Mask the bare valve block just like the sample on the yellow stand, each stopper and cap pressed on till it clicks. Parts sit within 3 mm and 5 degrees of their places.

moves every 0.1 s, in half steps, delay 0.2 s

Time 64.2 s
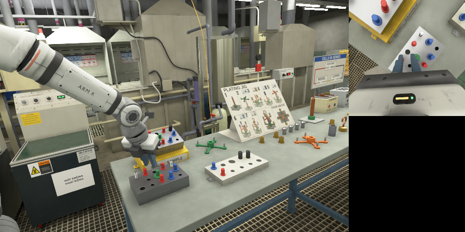C515 R475584405514592536593501462020e406481333

R617506500500524500500
R617506500500526500500
R619506499499526498500
R620506501499524498500
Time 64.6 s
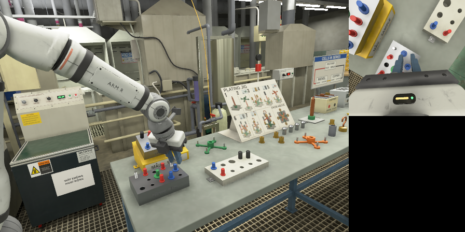C515 R498584404519592534586501449020e418483341

R618508502499522498500
R611510500499518498500
R600514501499514498500
R572522502
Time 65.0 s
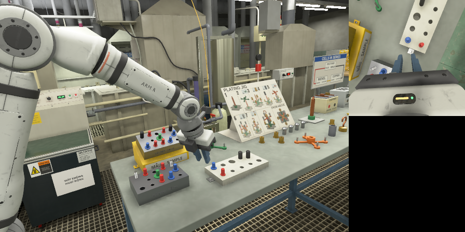C515 R519585404524592531578501438023e429487346

R543526503
R517520504
R503510503
hold
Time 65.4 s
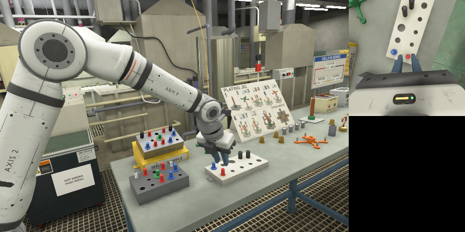C515 R533588403525592530575501434023e440492349

hold
R497512503
R499524503
R499538503
R498542501
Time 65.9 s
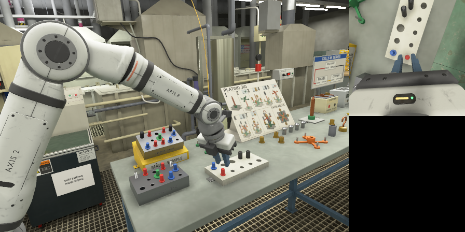C515 R533589403526592530575500434023e441493350

R498536501
R498524501
R497514503
hold
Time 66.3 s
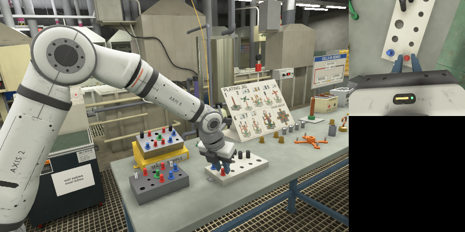C515 R533597403526592530576500434023e444495351

hold
R498502501500500500477
hold
hold
